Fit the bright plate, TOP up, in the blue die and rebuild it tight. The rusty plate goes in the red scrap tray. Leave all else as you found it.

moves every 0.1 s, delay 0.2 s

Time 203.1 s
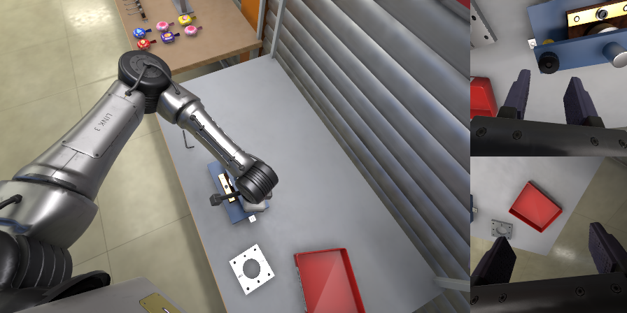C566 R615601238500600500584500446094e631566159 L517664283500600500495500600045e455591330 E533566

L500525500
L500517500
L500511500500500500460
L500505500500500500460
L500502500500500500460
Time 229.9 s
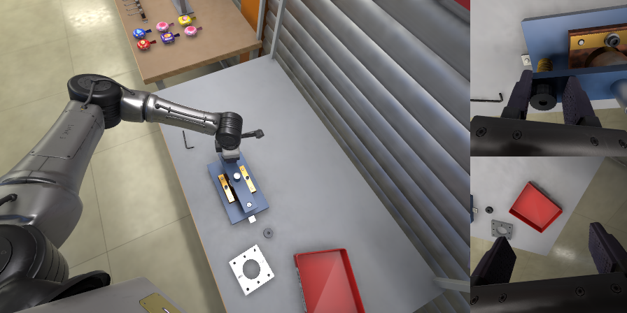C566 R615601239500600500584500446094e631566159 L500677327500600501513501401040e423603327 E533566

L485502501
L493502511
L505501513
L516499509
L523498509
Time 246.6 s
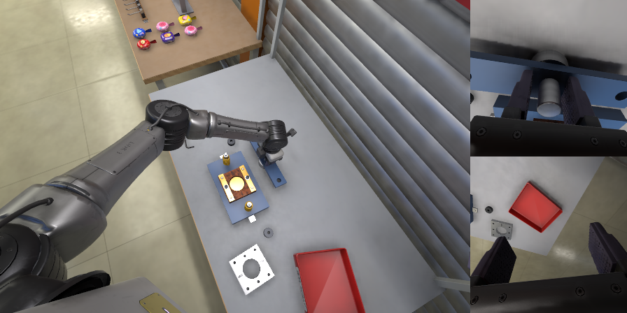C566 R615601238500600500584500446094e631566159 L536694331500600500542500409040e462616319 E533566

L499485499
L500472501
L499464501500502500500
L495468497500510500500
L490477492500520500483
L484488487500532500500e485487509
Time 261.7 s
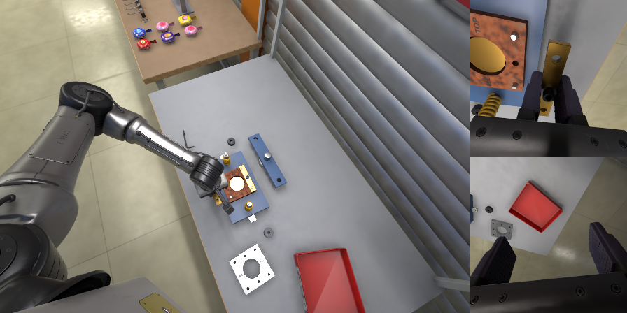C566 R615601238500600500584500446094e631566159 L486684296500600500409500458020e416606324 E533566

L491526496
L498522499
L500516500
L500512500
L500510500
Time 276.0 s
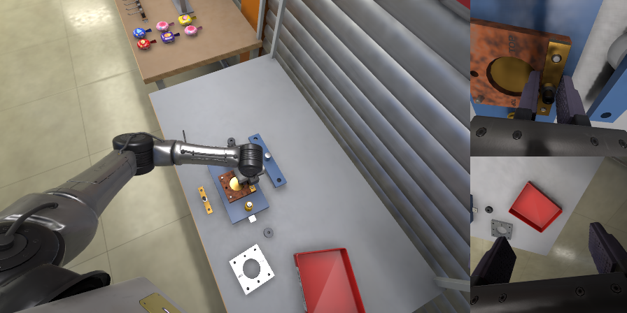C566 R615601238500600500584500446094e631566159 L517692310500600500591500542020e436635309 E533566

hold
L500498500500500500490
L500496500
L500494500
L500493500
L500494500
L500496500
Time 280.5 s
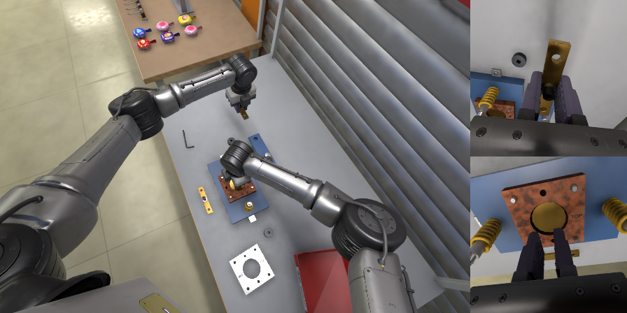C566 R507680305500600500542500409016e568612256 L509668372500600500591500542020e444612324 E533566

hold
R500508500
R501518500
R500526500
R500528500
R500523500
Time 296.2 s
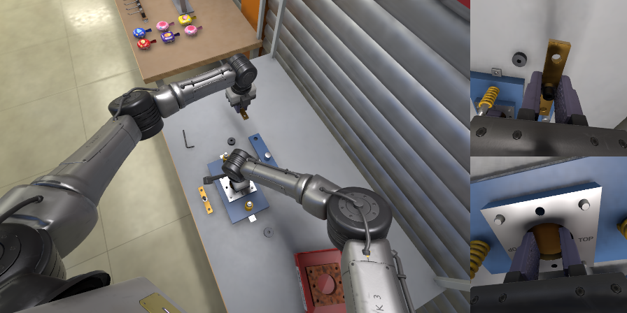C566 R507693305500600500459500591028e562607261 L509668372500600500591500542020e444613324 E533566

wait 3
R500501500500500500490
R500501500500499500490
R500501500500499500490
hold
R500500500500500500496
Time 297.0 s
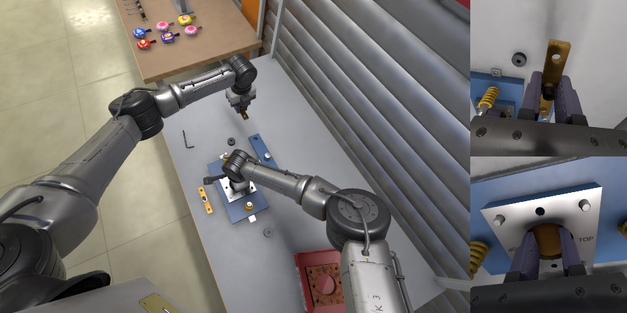C566 R507694305500600500459500591028e562608260 L510668372500600500591500542020e444613324 E533566

hold
hold
hold
hold
hold
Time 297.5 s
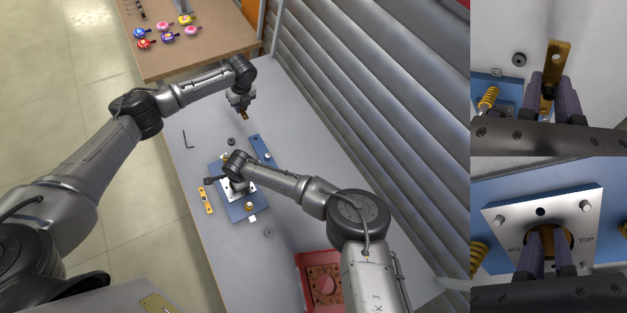C566 R507694305500600500458500591016e562608260 L510668372500600500591500542020e444613324 E533566

R500492500
R501482500500502500500
R505472496500508500500
R510466491500517500509 L501499499
R517464483500531500500e533477496 L501501492
R523465476500543500500e540478490 L502503482
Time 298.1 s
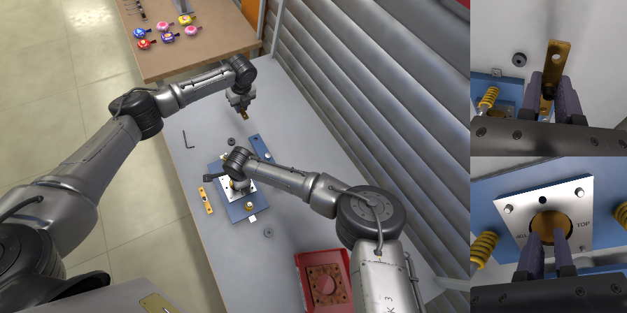C566 R508686304500600500465500594016e566604261 L509668372500600500591500542020e444613324 E533566

R527465471500551500500e544482484 L503505467
R529464469499555500500e544484480 L505506454
R530463469499556500500e543485477 L506509443
R530463468499557500500e541484475 L507510437
R530463468500557500500 L507510435
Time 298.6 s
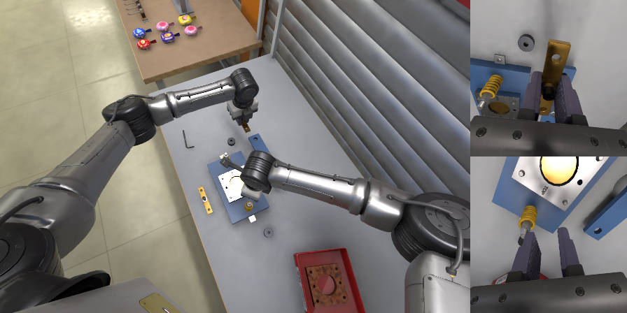C566 R521666291500600500546500589025e586593255 L511670357500600500591500542020e439616322 E533566

R530463469500556500500 L507510435
R530463469499556500500 L507510436
R529464469499556501500e533485467 L507510439
R527466471499552500500 L505513449
R524470475499546500500 L504516463e503513491
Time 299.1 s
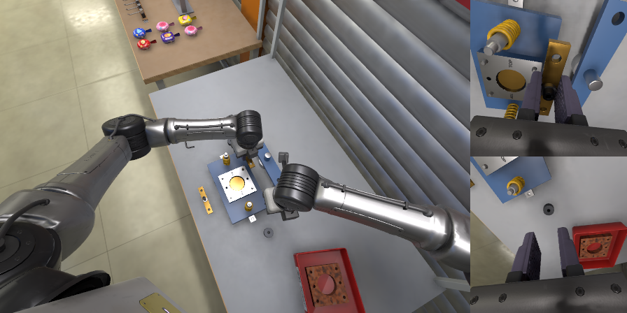C566 R535649276500600501598500518025e607586240 L515675327500600500591500542020e434626316 E533566

R518478482499534500500 L502518479e503509493
R512486488500522500500 L501516492
R506493494500511500500 L500510499
hold
hold
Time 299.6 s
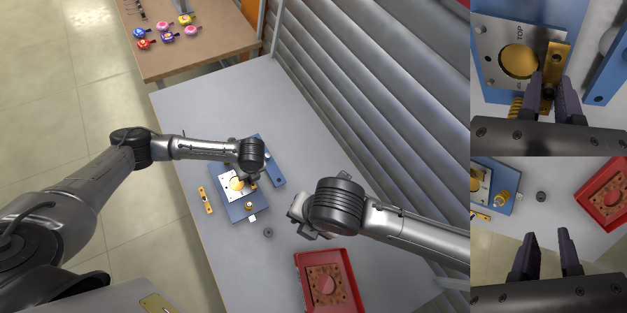C566 R546635264500600500585500447025e618580227 L517684310500600500591500542020e435632311 E533566

R500500501500500500500 L500499500
hold
L500500500
hold
L500501501
L500503500
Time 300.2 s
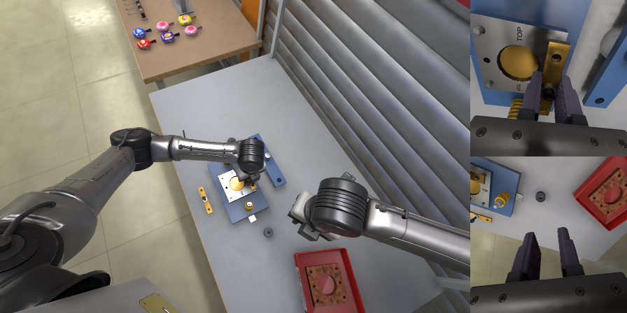C566 R547634264500600500584500446025e618580226 L517685309500600500591500542020e435633311 E533566

L500505500
L500505500
L500504500
L500504500
L500505500
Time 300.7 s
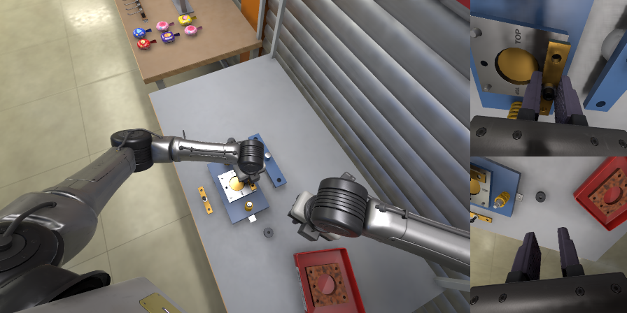C566 R547634264500600500584500446025e618580226 L517687310500600500591500542020e435633310 E533566

L500505500
L500505500
L500504500
L500504500
L500505500
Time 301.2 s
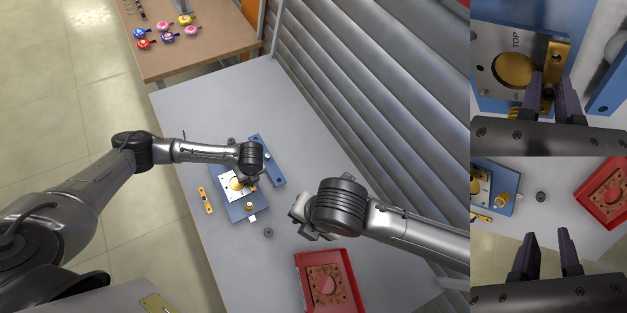C566 R547634264500600500584500446025e618580226 L517689310500600500591500542020e435634309 E533566

L500505500
L500505500
L500504500
hold
hold
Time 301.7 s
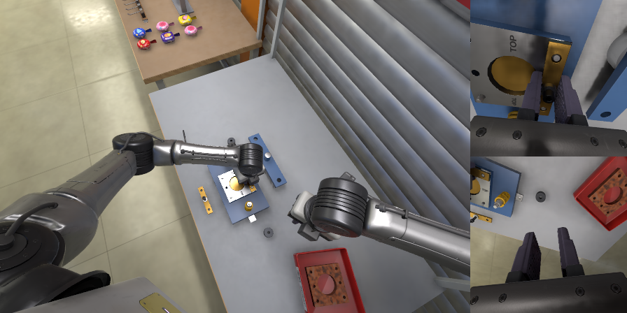C566 R547634264500600500584500446025e618580226 L517692310500600500591500542020e436635309 E533566

L500501500500500500510
L500501500500500500507
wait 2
L500496500
L500491500
L500488501
L500489501500500500491
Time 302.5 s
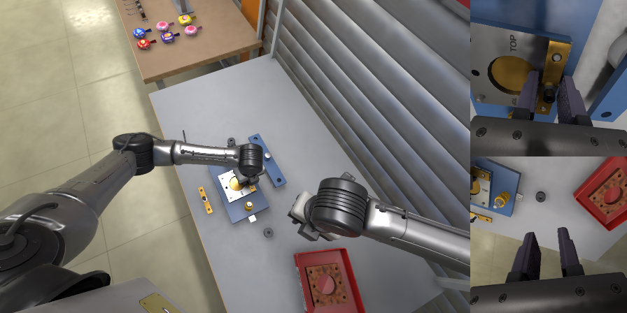C566 R547635264500600500584500446025e618580226 L517692309500600500591500542027e436635309 E533566

L501493500
L501497501
L502499509
L500500515
L493500510
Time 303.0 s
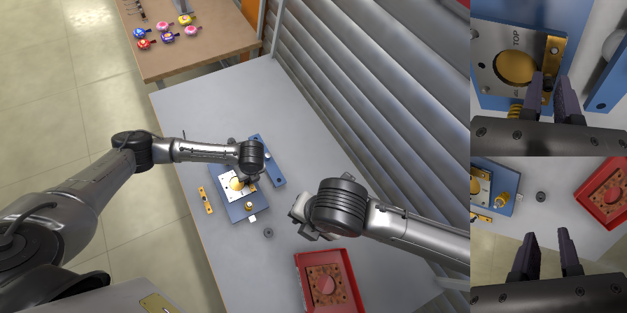C566 R547634264500600500584500446025e618580226 L517688310500600500591500542018e435634310 E533566

L488499501
L492500490e491499500
L500501483
L504502478
L505503477
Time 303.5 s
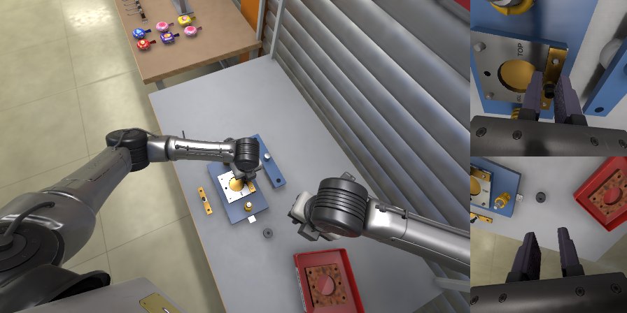C566 R547634264500600500584500446025e618580226 L514687312501600501591499542019e432633310 E533566

L510503487
L513502499
L508500511
L500500517
L497499523
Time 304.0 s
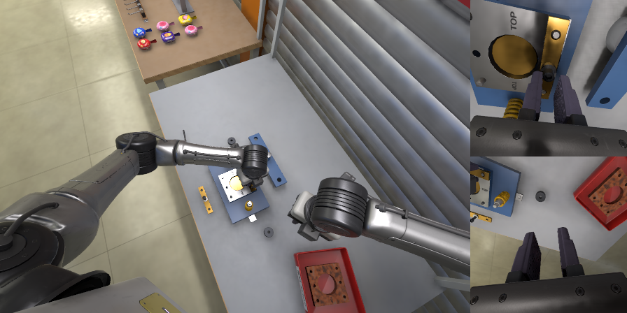C566 R546635264500600500584500446025e619580226 L519688306499600499591501542020e438635309 E533566

L496498522
L491498513
L488497501
L492499489
L500501483
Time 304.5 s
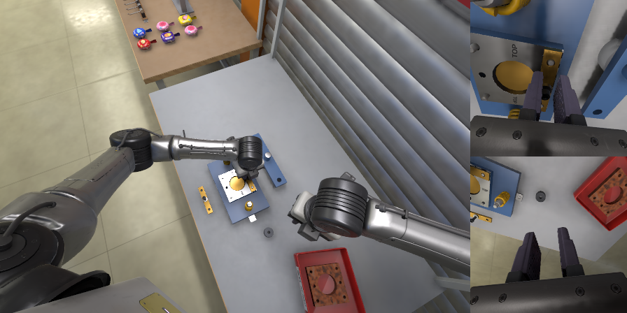C566 R547634264500600500584500446025e618580226 L515688313500600500591500542018e435633310 E533566

L504502478e506504497
L506503477e509504498
L510503487
L513502499
L509501510
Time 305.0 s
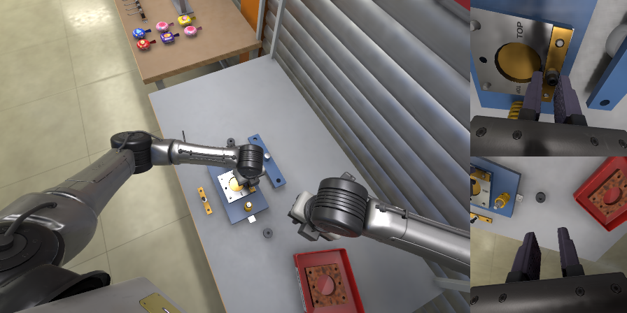C566 R547634264500600500584500446025e618580226 L517687306501600501591499542019e434634309 E533566

L500500517
L497499523
L496498523
L491498513
L488497501
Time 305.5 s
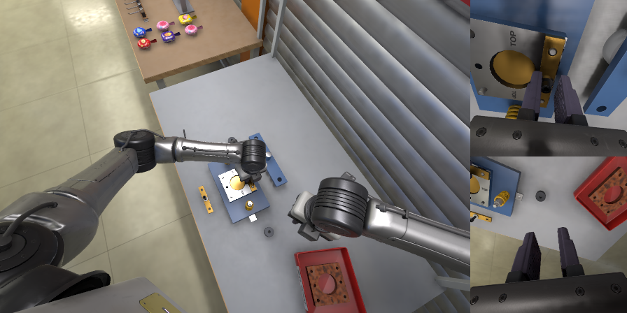C566 R546634264500600500584500446025e619579226 L517688311499600499591502542019e437634310 E533566

L492499490
L500501483
L503502478
L505502479
L509503487
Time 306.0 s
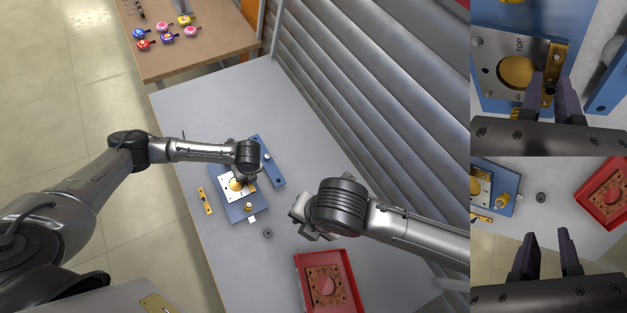C566 R547634265500600501584500446025e618580226 L515688311501600501591499542019e433634310 E533566

L513503499e516499501
L509501511
L500499518
L497498523
L496498522
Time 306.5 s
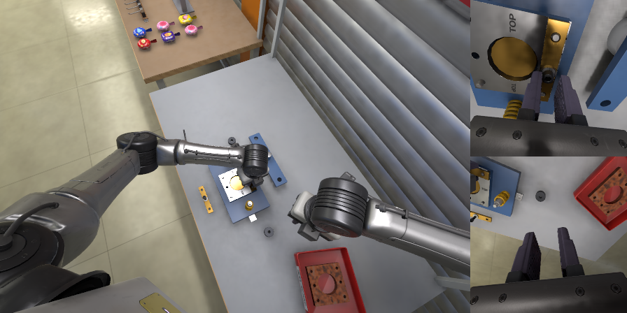C566 R546635264500600500584500446025e619579226 L519689308499600499591501542019e439635309 E533566

L492498512
L488498501
L492499490
L499501483
L504501479
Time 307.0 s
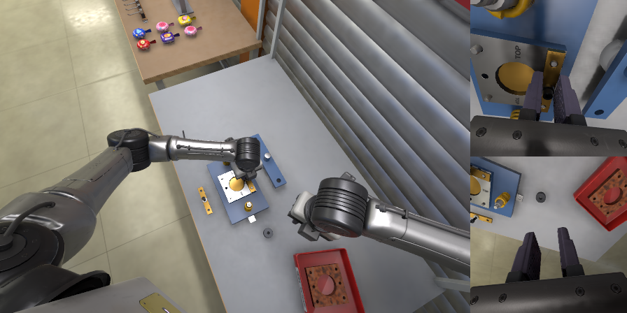C566 R547634264500600500584500446025e618580226 L514688312500600500591500542019e433633310 E533566

L505502478
L510503487
L513502499
L508501510
L500499517e500493506
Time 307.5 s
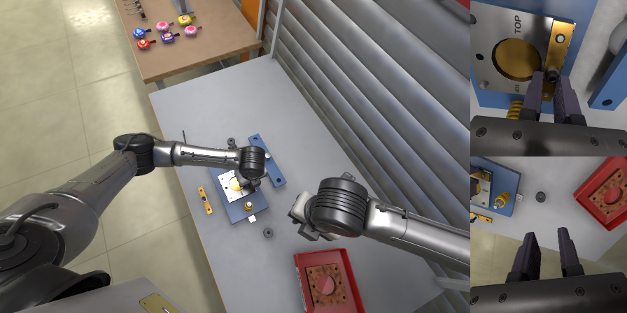C566 R547634264500600500584500446025e618580226 L518688306500600500591499542018e436636308 E533566

L497499522
L496499522
L491498512
L488498501
L492500490
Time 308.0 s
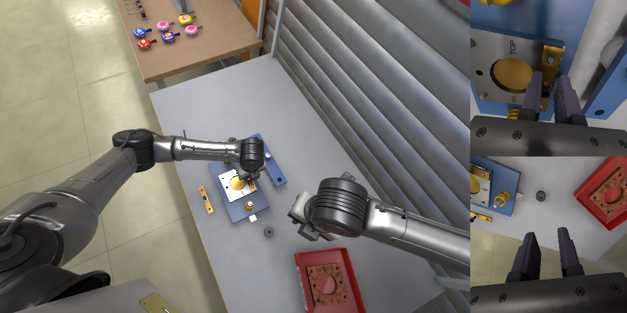C566 R546635264500600500584500446025e619580226 L516689313499600499591501542019e436633310 E533566

L500502483
L504502478
L505502478
L509502487
L513502499
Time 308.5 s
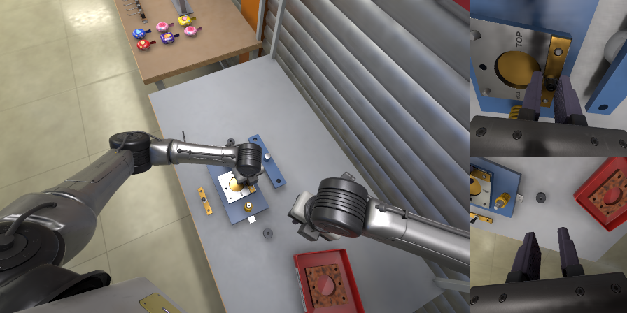C566 R547634265500600500584500446025e618580226 L516688308501600501591499542019e434635309 E533566

R499500499 L508501510
L501500517
L497499523
L497498524
L498498520
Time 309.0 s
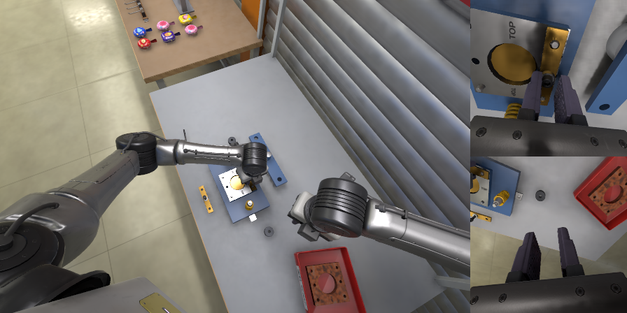C566 R546635264500600500584500446025e619580226 L519689308499600499591501542020e438635309 E533566

L502498513
hold
hold
L497498500e493497502
L490498496
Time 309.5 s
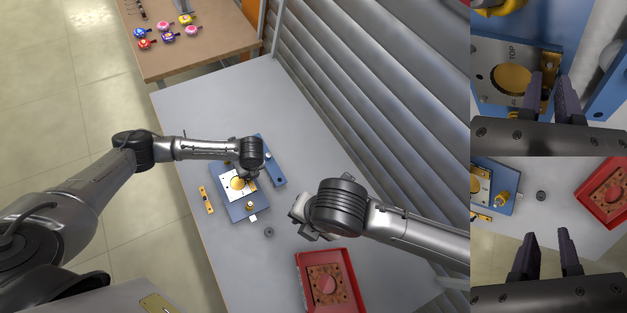C566 R546635264500600500584500446025e619580226 L516689313499600499591502542020e436634310 E533566

L494499490
L503501486
L507502487
L506502493
L503501500
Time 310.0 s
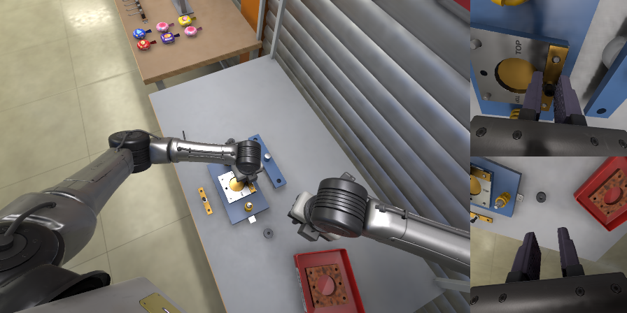C566 R547634264500600500584500446025e618580226 L515689310500600501591500542018e434634310 E533566

hold
hold
L500500499
hold
hold
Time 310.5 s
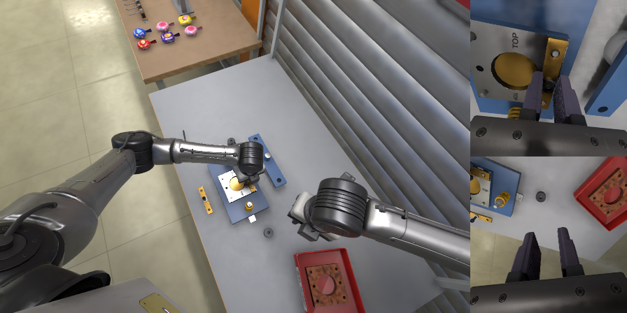C566 R546635264500600500584500446025e618580226 L517689310500600500591500542018e435634309 E533566

L500492500
L500484500500501500500
L498478500500505500500
L495478498500512500516
L490485495500523500500
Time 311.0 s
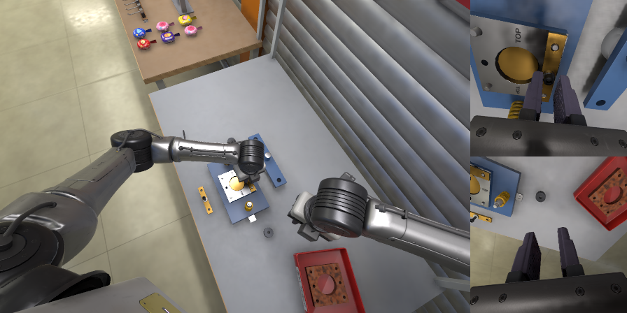C566 R546635264500600500584500446025e618580226 L517685309500600500591500541018e435634310 E533566

L484495493500534500500e487486510
L480502491500544500500e483484510
L477504490500550500500e482484509
L476506489500553500500e482485508
L476506489500554501500
